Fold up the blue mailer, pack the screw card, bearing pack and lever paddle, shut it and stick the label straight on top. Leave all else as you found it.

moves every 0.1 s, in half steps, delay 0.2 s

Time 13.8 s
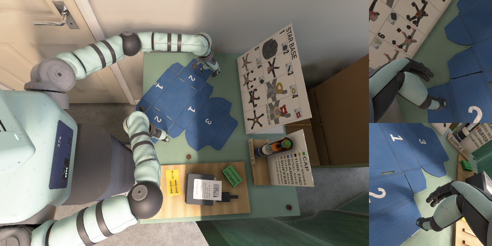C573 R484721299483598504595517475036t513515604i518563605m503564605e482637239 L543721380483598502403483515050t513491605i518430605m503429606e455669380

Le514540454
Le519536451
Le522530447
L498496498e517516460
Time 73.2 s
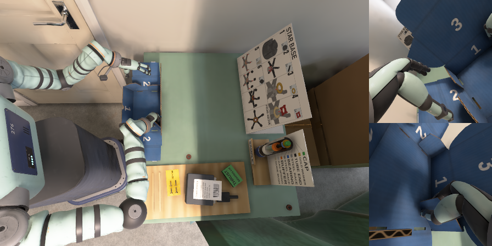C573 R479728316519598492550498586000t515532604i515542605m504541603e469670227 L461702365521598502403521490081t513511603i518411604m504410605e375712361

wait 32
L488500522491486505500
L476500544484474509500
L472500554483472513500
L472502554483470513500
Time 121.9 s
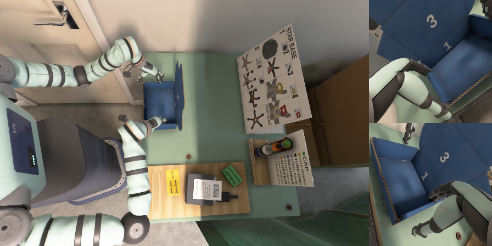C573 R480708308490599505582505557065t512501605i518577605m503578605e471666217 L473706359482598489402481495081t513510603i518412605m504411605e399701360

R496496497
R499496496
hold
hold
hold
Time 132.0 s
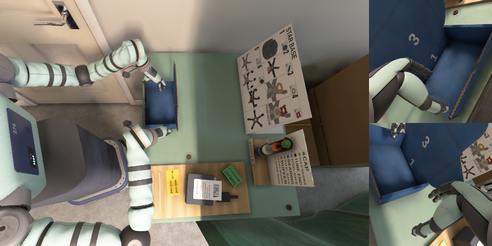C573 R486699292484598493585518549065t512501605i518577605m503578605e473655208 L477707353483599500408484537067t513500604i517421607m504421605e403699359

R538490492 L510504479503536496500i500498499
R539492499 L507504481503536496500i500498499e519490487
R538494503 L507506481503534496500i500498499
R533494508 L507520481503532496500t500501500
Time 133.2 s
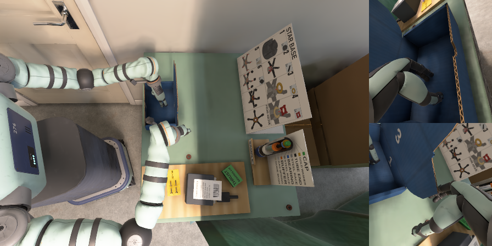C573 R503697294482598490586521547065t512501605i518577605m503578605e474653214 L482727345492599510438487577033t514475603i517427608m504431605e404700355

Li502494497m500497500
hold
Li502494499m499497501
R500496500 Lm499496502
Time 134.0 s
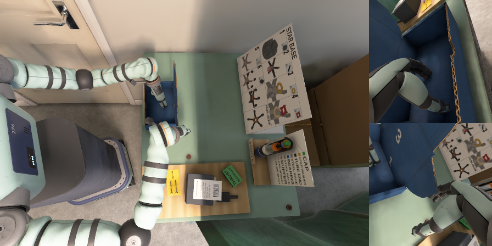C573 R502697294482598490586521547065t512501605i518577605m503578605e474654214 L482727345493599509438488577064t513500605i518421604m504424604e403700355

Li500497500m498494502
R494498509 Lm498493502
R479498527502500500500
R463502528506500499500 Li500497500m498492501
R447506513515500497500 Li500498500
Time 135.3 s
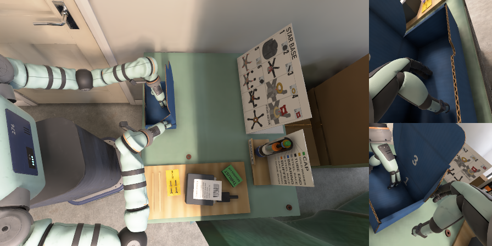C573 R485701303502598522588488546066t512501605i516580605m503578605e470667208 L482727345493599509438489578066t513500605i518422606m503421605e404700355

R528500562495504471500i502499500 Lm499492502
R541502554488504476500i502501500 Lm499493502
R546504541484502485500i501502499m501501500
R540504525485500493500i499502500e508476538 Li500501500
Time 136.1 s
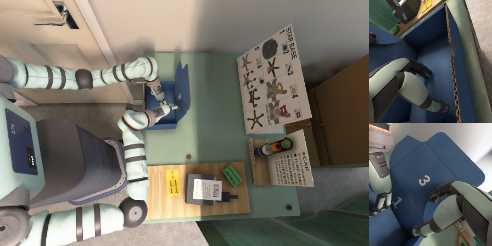C573 R496702321530594516583466545064t512501605i518578606m503576605e470669228 L482727345494599509438489578066t513500605i518421605m503421605e404701355

R502500500m500504500
R502500500 Lm499494501
Rm500505500
hold
R487502504t501504500i500497500m500496500
R464506510
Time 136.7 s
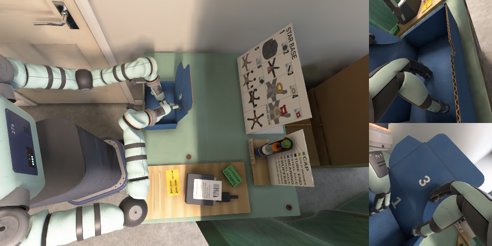C573 R496702321530594516582466545064t512501605i518578606m504577605e470669228 L482727345494599509438489577066t513500605i518422605m503421605e403701355

R453506512495494505500i500497500 Lm500495502
R460502507489486514500t500504500i500497500m500496500
R471500503486482520500t500504500i500497500m500498500 L498506502
R478498500486482520500i500497500 L498492502
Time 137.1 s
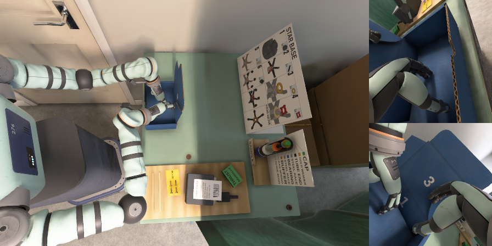C573 R490703323528595516582468547058t513504605i518575606m504573605e469671230 L482727345494599509438489578066t513500605i518422605m503421605e404701355

R480496500486482520500t500501500i500501500 L497464506m499496501
R478494500486482522500t500508500i500496500m500497500 L498430514
R478500500484480520500t500501500i500499500m499500500 L494410521502496502500m500504499
R482510501485478514500t500506500i500497500m500498500e503482509 L494406525502492500500e521462528
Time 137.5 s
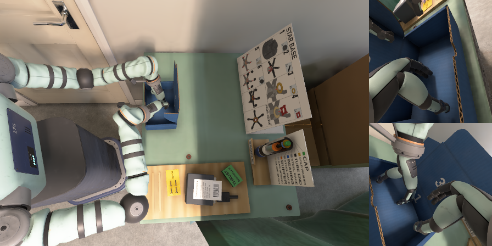C573 R484703323512599508578485560052t513507605i518572606m504571605e470668231 L482724346492599510438487577068t513500605i518422605m503417607e404700357

R489522502486476508500t500497500i500500499m500501500 L497426530502486500500m501504499e516468523
R497534504487472502500 L498460532500474502500e505482517
R501542504488470498500 L499482530499466504500e498494514
R501542504489472496500 L497488530501466504500e496498511
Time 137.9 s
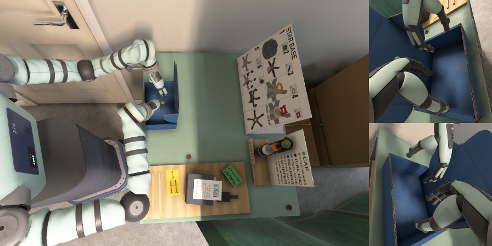C573 R480706323501600498568501574046t513512605i518570606m504569605e471664232 L481706352491599511433486573066t513500605i518422605m503421606e408693363

R499542506489472496500 L497488530502466502500
R499542506489472496500i500500501 L496488532502464500500
R499542504490474496500 L496488532502464502500
R500542502492476499500 L497490530502466502500
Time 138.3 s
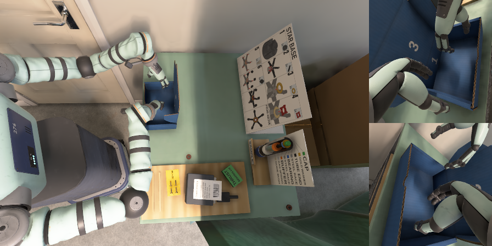C573 R481716325505599489550507587050t513508605i518571605m504570605e469667235 L481703359486599508417484553065t513500605i518422605m504421606e407692366

R500540502494482499500 L499488530502466502500
R500534500 L498488532502466502500
R498524498 L497488530502466502500
Ri500501500 L497488530502466502500e502496502
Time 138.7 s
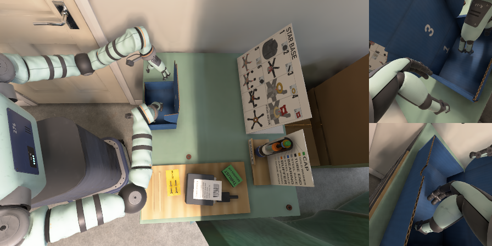C573 R481726326509598483534513593050t513508605i518571606m504570605e467670238 L481701366482598504406482528065t513500605i518422605m504421606e405691369

L500490533502466502500e504496501
L500492533502464502500
Ri502501500 L507490532502466502500
L519488530502470502500
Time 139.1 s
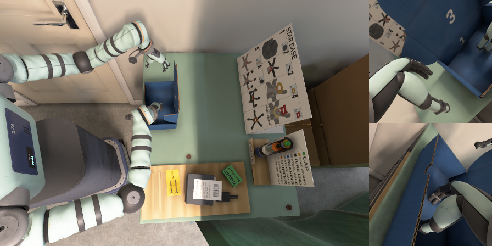C573 R481727326510598485533511594049t513508605i516570605m504570605e467672237 L480699373480598500402480502065t513500605i518422605m504421606e405690370

Ri502502501 L539490523502480500500
Ri502503501 L561490513500492500500
L566492495500498500500
Ri502503501 L555496475
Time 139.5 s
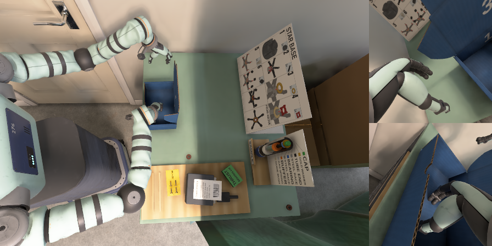C573 R481728326510598485533511594049t513508605i517569604m504570605e467672237 L485697380479598496404479481065t513500605i518422605m504421606e409685371

L538498470
hold
R499514496i502504501 L503498496
hold
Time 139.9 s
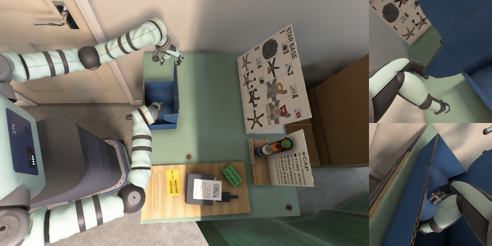C573 R481727326510598486533510594049t513508605i517570605m504570605e467672237 L497697377479598495405478479065t513500605i518422605m504421606e417677368

hold
Ri503504501
Ri503505501
hold
L502500500
hold
Ri502506501 L500498498
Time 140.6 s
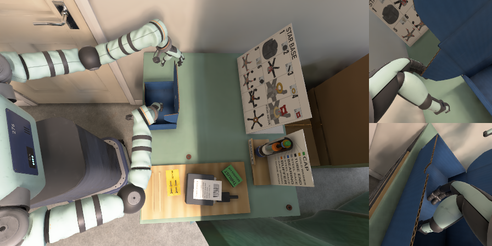C573 R481727326510598486533510594049t513508605i518569605m504570605e467672237 L497697376479598496404479480065t513500605i518422605m504421606e417677367

hold
L496498497
L489498484
L479500470498500500500
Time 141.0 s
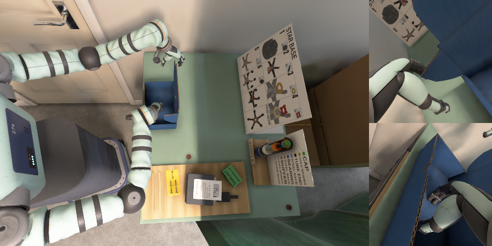C573 R481727326510598486533510594049t513508605i518569606m504570605e467672237 L497697376479598496404479480065t513500605i518422605m504421606e417677367

Ri502507500 L460500475494500499500
L446502486487500496500
L441506490482500489500
Ri502507500 L446510486481502480500
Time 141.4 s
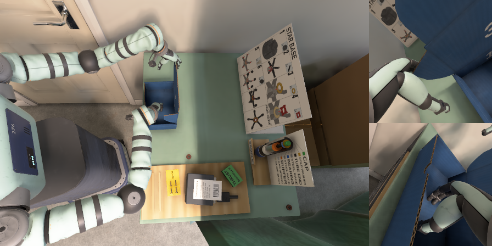C573 R481727326510599486533510594049t513508605i518569606m504570605e467672237 L492697371480598494404479480066t513500605i518422605m504421606e414683366

L459512481486506475500m500502499
Ri502508500 L472510477489508472500i501505501m500501500
L481506470491508470500i501506501
Ri502509499 L490502466495510471500i501507501
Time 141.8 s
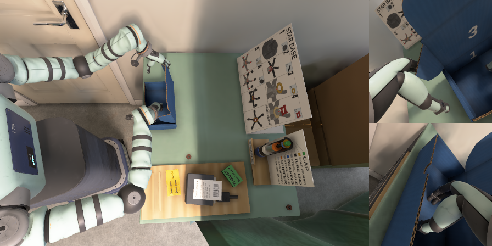C573 R481727326510598486533510594049t513508605i518569606m504570605e467672237 L481700367497598481401494484067t513500605i517418605m504422605e398699366

L501500462501512470500e471534467
L511502459505512470500i502506501
Ri502509500 L521502461513512474500i502504500
L531504465518514477500i502502500
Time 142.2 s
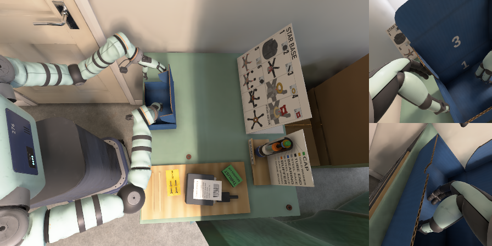C573 R481727326510598486533510594049t513508605i518570605m504570605e467672237 L480700360519596479402517492065t513500605i517423605m504422606e391707360

L540506470520516481500i502499500
L545506477521516487500i501497500
L541504485517512493500i501496500
Ri502509501 L534504492513508498500i499497500
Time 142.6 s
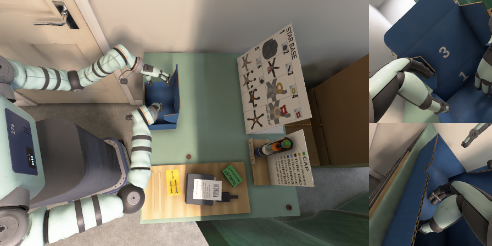C573 R481727326510598485533510594050t513508605i518571604m504570605e467672237 L486701353532594488405532504063t513500605i518427606m503422606e390708357

L519502495
Lm500497500
L502500500
Lm500497499
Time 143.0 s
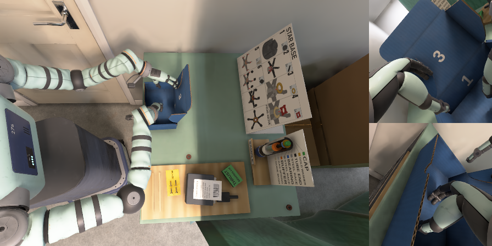C573 R481727326510598486533510594050t513508605i518570605m504570605e467672237 L493702351534594495407534513064t513500605i518423606m503424606e395706357

Lm500496499
hold
L498496500500498500500t500499500i500501500m500502500
L481480495502488502500t500493499i500506499m500508500
Ri503509500 L465462492501480506500t500490500i500510500m500512501
L465440494500482510500t499489500i500511500m500512500e518490499
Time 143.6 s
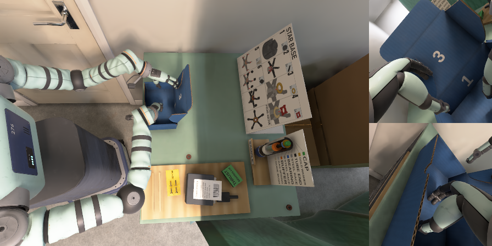C573 R481727326510598486533510594050t513508605i518570605m504570605e467672237 L493702351534594495407535512064t513500605i518422606m503423605e395706357

L474422495500488512500t499488500i500512500m500510500e539468519
L486410500500494514500t500489500i500505500
L495404505499498516500t500496500i500506500
L509402508501498518500t500497500
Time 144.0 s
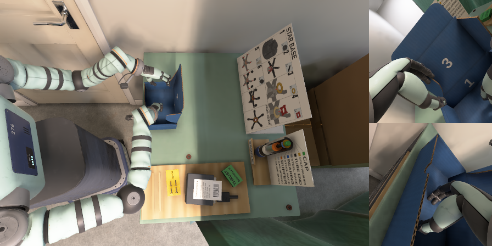C573 R481727326510598486533510594050t513508605i518571605m504570605e467672237 L486690349529596500404529501039t513488605i518435606m503438605e398704357

L521406510501498518500t500497499i500504499m500502499
L539424511499500516500t501487497i500509498m500505499
L555444510500500512500t500499500i500501500m501500500
Ri502509500 L570472508501500508500i500498501m500498501
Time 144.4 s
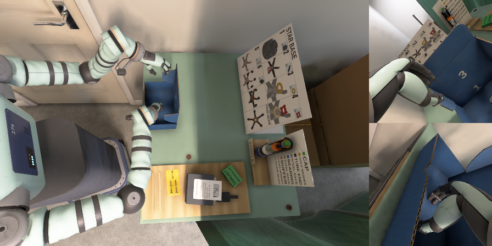C573 R481727326510598486533510594050t513508605i518570605m504570605e467672237 L488669351516599500401516500029t513482605i518440605m503441605e415688358

L572494509501500504500i500496501m500497501
L545502508
Lt500501500
hold
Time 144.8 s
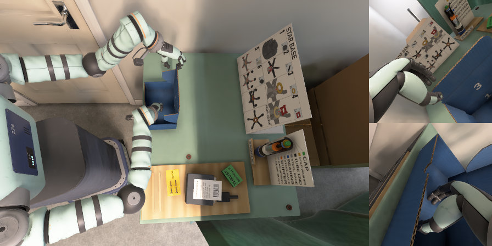C573 R481727326510598486533510594050t513508605i518570605m504570605e467672237 L501662352508600500400508500026t513480604i518441605m503441605e425672358

L500500502
L500502502t500497500i500503500m500503500
L500512502t500495500i500505500m500505500
L500524502i500505500m500505500
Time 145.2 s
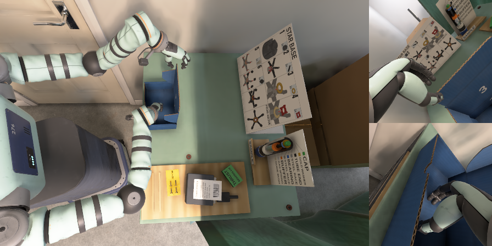C573 R481727326510598486533510594050t513508605i518570605m504570605e467672237 L503662353509600500400509500027t512480604i518441605m503441605e425671358

L498530502t500496500i500506500m500505500
Ri501510499 L497528504t500496500i500506500m500505500
L497516504t500496500i500506500m500505500
Lt500496500i500506500m500506500
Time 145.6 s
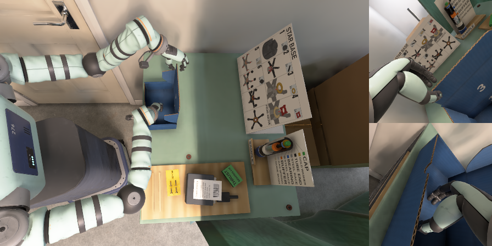C573 R481727326510598486533510594050t513508605i518570606m504570605e467672237 L503667353509600500400509500017t513476604i518446606m503446605e423675358

Lt500496500i500506500m500506500
L502498500498500498500t500496500i500506500m500506500
Ri502509500 L502500500498500486500t500496500i500505499m500506499
L502500502501500474500t500495500
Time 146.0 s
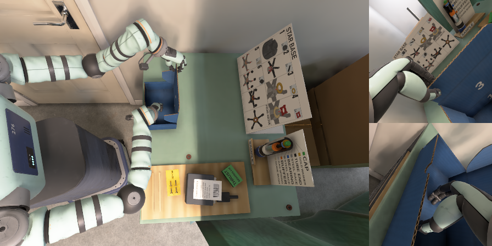C573 R481727326510598486533510594050t513508605i517571605m504570605e467672237 L503669353509600500400509500004t513471604i518454606m503454606e422677358

L500502502500500467500t500495498i499505498m500501499
L500504502500500467500t501486494i499510496m500503498
Ri502509501 L500504502500500467500t503478490i498516493m501507496
L498506502500500465500t503477490i498517492
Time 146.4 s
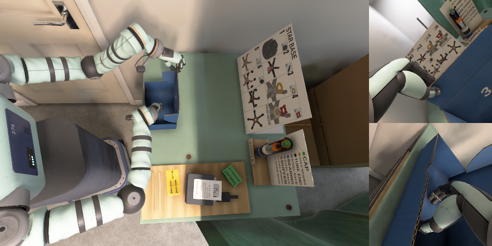C573 R481727326510598486533510594050t513508605i517571605m504570605e467672237 L504669353526597500403526500000t513469605i518456606m503457605e418683360

L495510503500500465500m501508496
L496512501500502467500m500507496
Ri503509500 L496514501500500467500
L498520502500500465500i498518492
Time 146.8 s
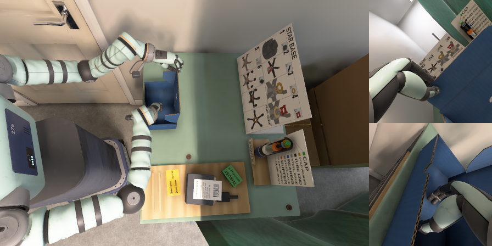C573 R481727326510598486533510594050t513508605i517571606m504570605e467672237 L503669353552585500415552500000t513468604i518457606m504457605e407695361

L498526502500500465500
L498532502500500467500
Ri503508499 L499536504500500467500
L499536504500502465500
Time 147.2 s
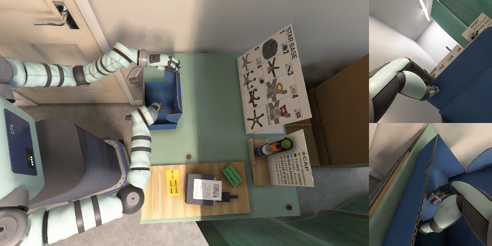C573 R481727326510598486533510594050t513508605i518571606m504570605e467672237 L502670353570571500429570500000t512467604i517456606m503457605e399702360

L502544502500502465500
L502552502499500469500
L504550503500500478500
L510546504500500488500
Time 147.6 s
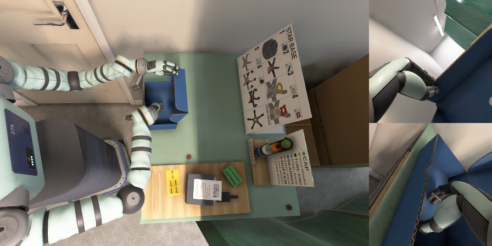C573 R481727326510598486533510594050t513508605i518571605m504570605e467672237 L502677353586551500449586501000t512467604i517457606m503457605e389709357

L513546504499500492500
L513544504499500496500
Ri502507500 L510534504498500500500
hold
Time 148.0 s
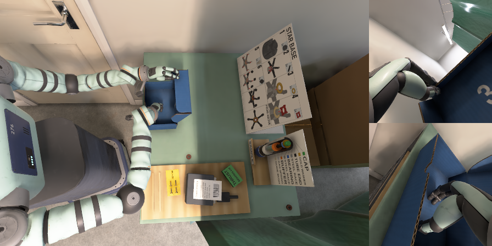C573 R481727326510598486533510594050t513508605i518571605m504570605e467672237 L503684353593538500462593501000t513468604i517457606m503455605e385711355

hold
hold
Ri502507501 Lt501488496i500510497m500506498
Lt499500500i500499500m500501500
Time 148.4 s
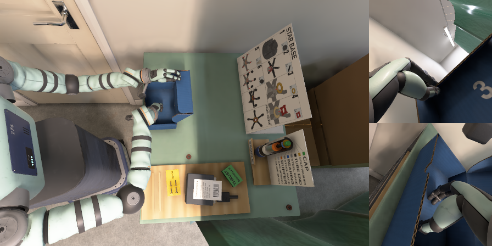C573 R481727326510598486533510594050t513508605i518571605m504570605e467672237 L504687353594535500465594501001t513468604i517456606m503454605e385711355

Ri502506501 Lt500501500m500499500
Lt500501500i499500500m500499500
Lt500502499i499500499m500499499
Lt500502499i499500499m500498499
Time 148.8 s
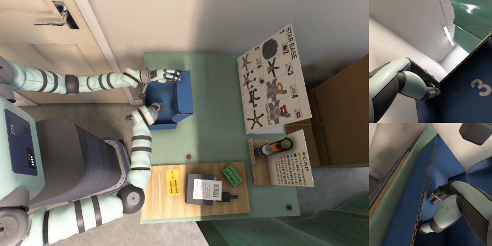C573 R481727326510598486533510594050t513508605i518571606m504570605e467672237 L504688353593536500464593501007t512470605i517451607m503451606e385711355

Ri501507500 Lt500508500i499491499m500493499
Lt500512500i500483497m500487499
Lt500516501i501479496m500484500
Lt500512500i502479493m500487500
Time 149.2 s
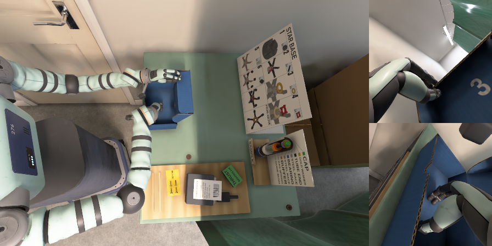C573 R481727326510598486533510594050t513508605i518570606m504570605e467672237 L504688353593537500463593500015t512474604i516447607m503447605e385711355

Li502486496m501490500
Li501499501m501495500
Ri502507499 Li500506504
Lm500501500
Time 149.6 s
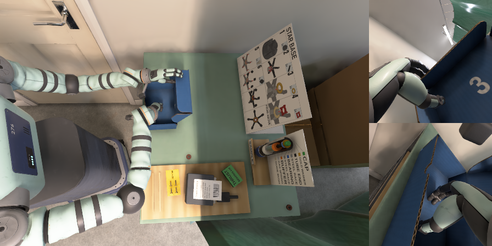C573 R481727326510598486533510594050t513508605i517570606m504570605e467672237 L504689353593537500463593500048t512488605i518425601m503428605e385711355

L496492499499500504500i499507502m500503500
L484476499500500510500i499507501m500504500
Ri502507501 L476462498502500514500i500507500m500504500
L472458497500500514500i500505500m500504500
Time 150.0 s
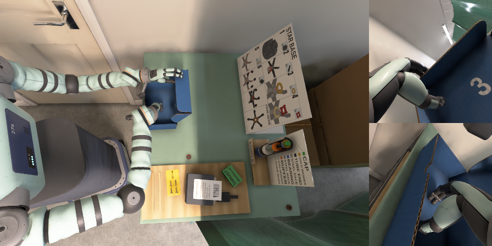C573 R481728326510598486533510594050t513508605i518571604m504570605e467672237 L503687353592539500461592500047t512489604i518430605m504428605e385711355

L472456499500500514500i500501500
L472452499501500518500i500498500
R498506498 L468450498500500520500e513494504
R498494498 L458450499499500518500e511494506
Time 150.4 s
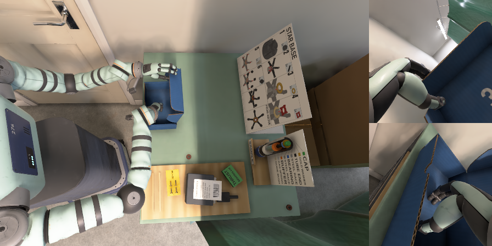C573 R481727326510598486533510594050t513508605i518571605m504570605e467672237 L497678353587550500450587500042t512489604i518435606m504433605e383712356

R496466497i502507500 L445460502499500516500
R488430498 L431478512502500514500
R477412492498502500500i499496500 L421502523502500514500
R473410483500506500500i498494500 L419524531500502514500
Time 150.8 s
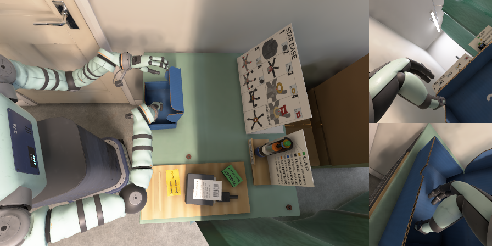C573 R481723326509598484533512594053t513508605i519577605m504570605e468670237 L487670353579561500439579500043t512489604i518433606m504433605e384711358

R476422463506514503500i498494500 L421536535500502512500
R476446439511522504500 L424540537500500512500
R475462423513528506500 L425540535500500514500
R476466417513532506500i500499500 L425540535500502514500
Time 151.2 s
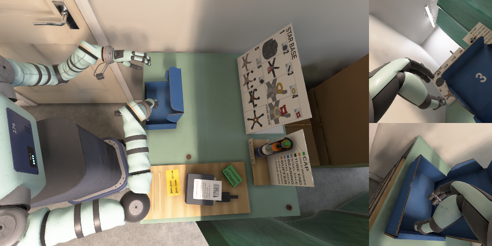C573 R475705320508599486540510591051t513508605i518572605m504570605e472661233 L469675361573568499432573501043t512489604i518433606m504433605e369711366

R474466416515532507500 L440532528500502510500e424486515
R474468418515532507500 L471514513
R481476436510524504500
R491490468504512503500
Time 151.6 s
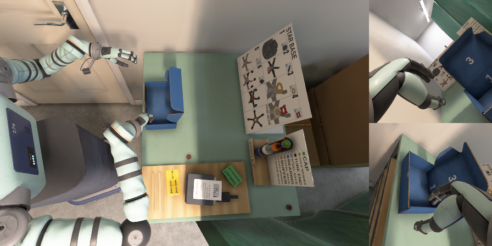C573 R470698303502600497560501580050t513508605i517571605m504570605e473658215 L454683367567574499426567501043t512489604i518433606m504433605e349709371

hold
hold
hold
hold
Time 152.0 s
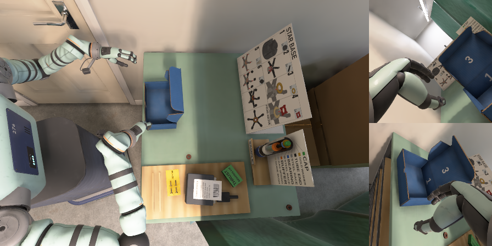C573 R468696297500600500566500575050t513508605i517571605m504570605e473656207 L455683367567574499426567501043t512489604i518433606m504433605e349709371

hold
R497498495 L496498497
hold
hold
hold
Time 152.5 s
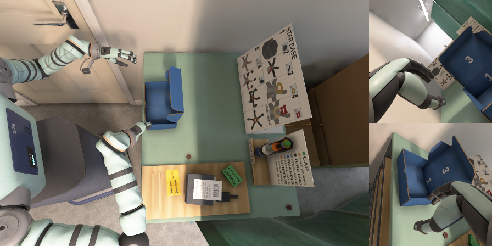C573 R468696297500600500566500575050t513508605i517571605m504570605e473656207 L454683367567574499426567501043t512489604i518433606m504433605e348709371

R518506465502514498500t500497500i500503500m500503500
R539514430503530494500
R545514419503534494500
R544512421503534494500
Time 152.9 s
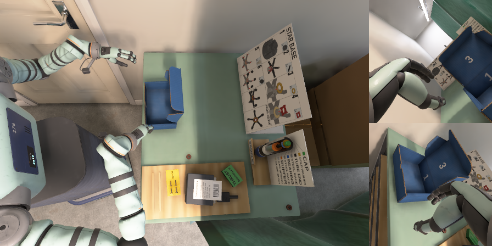C573 R471697292501600501572499570052t513507605i518572605m504572605e472656204 L454684368567574499426567501043t512489604i518433606m504433605e348709371

R542512422501536494500
R542510424501536494500
R541510426501534494500
R541510426503534494500
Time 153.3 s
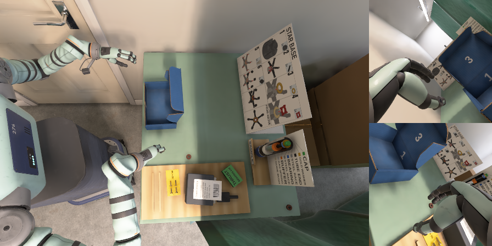C573 R482701272506600502589493545055t513505605i518573605m504573605e466656186 L454683367567574499426567501043t512489604i518433606m504433605e348709371

R542510424503534494500
R541512426501534494500
R542522434501528496500e479492470
R538528444500518498500
